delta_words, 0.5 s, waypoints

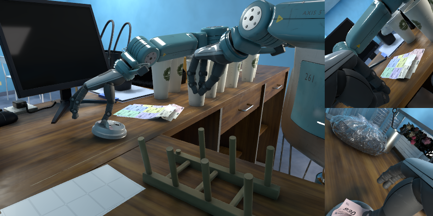R -184 226 632, -17 97 -18, -97 -19 -13, 62, tips 15 19 125, 21 96 126, 4 96 125. L 94 139 597, -20 94 27, 56 34 -75, 0, tips 13 -39 124, 22 -47 125, 4 -49 125. Camera 1242, 0 30 95, 100 0 0

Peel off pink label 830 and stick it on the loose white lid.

R left 4 down 17 away 3 tipnear 4 ccw 1 open 1t500500500i500499499m500500500 L right 0t501497499i500499500m500500500
